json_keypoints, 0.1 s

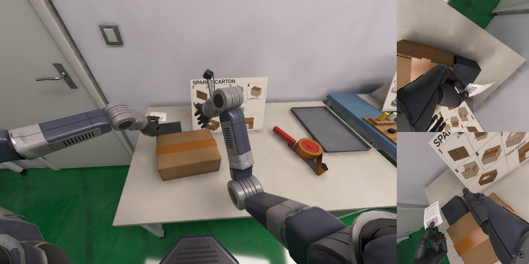R 560 31 990, 11 87 -48, 66 -42 -62, 27, tips 55 104 74, 26 138 103, 5 153 102, -17 142 101, -40 123 85. L 605 160 946, 90 -36 -26, 24 -9 97, 0, tips 15 -42 123, 17 -53 124, 7 -45 63, -10 -43 56, -22 -42 51. Base. Head -3 47. Camera 114 -3 1381, 68 -4 -73, -5 -100 0
{"right": {"points": [546.6, -73.3, 1047.9, 544.0, 41.0, 1004.6, 575.0, 21.1, 975.5], "thumb": [55.1, 103.6, 74.2], "index": [26.1, 138.2, 103.2], "middle": [4.9, 152.9, 102.2], "ring": [-17.3, 141.9, 101.4], "little": [-40.2, 122.8, 84.8]}, "left": {"points": [496.9, 202.9, 977.3, 607.1, 159.4, 955.9, 602.3, 161.2, 936.5], "thumb": [15.4, -42.3, 123.3], "index": [16.7, -53.3, 123.8], "middle": [6.6, -44.8, 62.6], "ring": [-10.0, -42.9, 56.0], "little": [-21.8, -41.8, 50.7]}, "base": [0.0, 0.0, 0.000], "head": [-0.052, 0.820]}

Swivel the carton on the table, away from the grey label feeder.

{"right": {"points": [556.9, -77.3, 1053.0, 538.2, 31.5, 1000.1, 572.2, 13.3, 972.1], "thumb": [54.7, 104.0, 74.3], "index": [26.3, 143.3, 97.0], "middle": [5.1, 153.7, 101.7], "ring": [-18.0, 145.0, 97.3], "little": [-40.3, 122.7, 84.9]}, "left": {"points": [496.9, 203.0, 977.4, 607.1, 159.5, 955.8, 602.2, 161.4, 936.5], "thumb": [17.6, -49.6, 120.6], "index": [17.9, -45.8, 120.9], "middle": [6.6, -44.8, 63.0], "ring": [-10.4, -42.4, 56.0], "little": [-21.4, -41.6, 51.0]}}
